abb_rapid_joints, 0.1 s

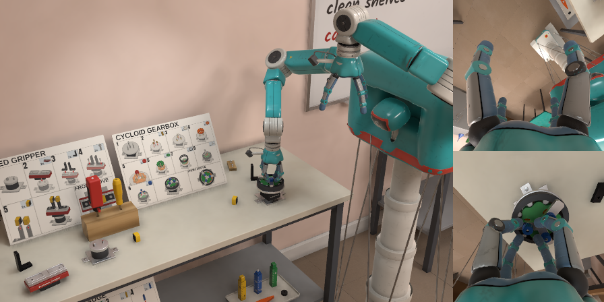R joints 33 77 -74 117 -121 58 38, 293 -389 104, 0 0 -100, -95 -30 0, 29, tips 0 -21 123, 21 0 123, 0 21 123, -21 0 123. L joints 111 42 -63 85 -64 109 -16, 409 92 607, 0 0 -100, 0 -100 0, 126, tips 0 73 123, 73 0 123, 0 -73 123, -73 0 123. Torso joints 625. Base. Camera 1361 1102 1151, -45 -77 -45, -86 51 -1
T_ROB_R: MoveAbsJ [33.3,77.3,-74.4,117.3,-120.9,58.1,38.3], vmax, fine, tool0;
T_ROB_R: g_MoveTo 28.8;
T_ROB_R: Set_thumb [0.0,-21.0,123.2];
T_ROB_R: Set_index [21.1,0.0,122.9];
T_ROB_R: Set_middle [0.0,21.2,122.8];
T_ROB_R: Set_ring [-21.2,0.0,122.8];
T_ROB_L: MoveAbsJ [111.2,42.1,-63.2,84.9,-64.3,109.2,-16.2], vmax, fine, tool0;
T_ROB_L: g_MoveTo 126.1;
T_ROB_L: Set_thumb [0.0,72.7,123.1];
T_ROB_L: Set_index [72.8,0.0,123.1];
T_ROB_L: Set_middle [0.0,-72.8,123.1];
T_ROB_L: Set_ring [-72.8,0.0,123.1];
Set_torso [625.5];
Set_base [0.0,0.0,0.0];

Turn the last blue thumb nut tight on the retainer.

T_ROB_R: MoveAbsJ [37.5,77.7,-79.7,117.4,-120.6,56.1,12.3], vmax, fine, tool0;
T_ROB_R: g_MoveTo 28.6;
T_ROB_R: Set_thumb [0.0,-21.0,123.1];
T_ROB_R: Set_index [21.3,0.0,122.9];
T_ROB_R: Set_middle [0.0,20.8,123.0];
T_ROB_R: Set_ring [-20.5,0.0,123.0];
T_ROB_L: MoveAbsJ [111.1,42.1,-63.3,85.0,-64.3,109.2,-16.1], vmax, fine, tool0;
Set_base [-0.1,0.0,0.0];
